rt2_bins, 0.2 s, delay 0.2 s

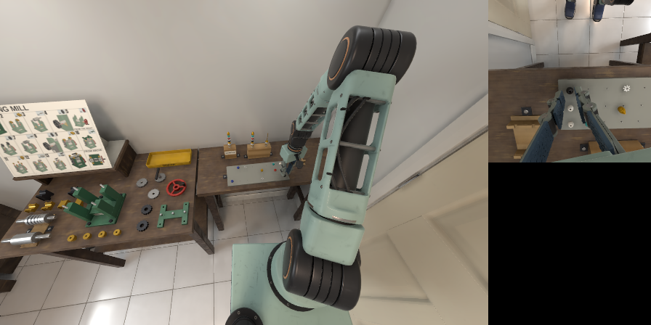R 475 -91 45, 1 0 -100, -34 94 0, 22. Base. Camera -5 134 734, 62 -1 -79, -2 -100 0

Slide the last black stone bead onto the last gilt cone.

0 128 128 122 128 128 128 214 128 128 128
